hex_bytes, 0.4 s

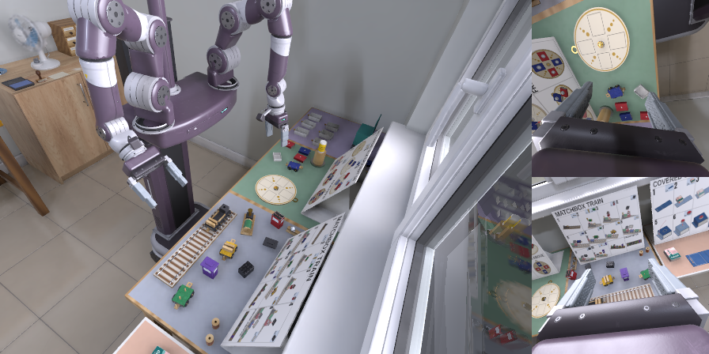R -212 576 536, 69 54 -48, -58 2 -81, 94. L 111 691 994, 13 99 -6, -56 12 82, 94. Base. Camera 891, 6 68 73, 100 -9 0

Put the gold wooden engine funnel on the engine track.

7FB8057F2800800800000D6F81951F715D26530000800800800
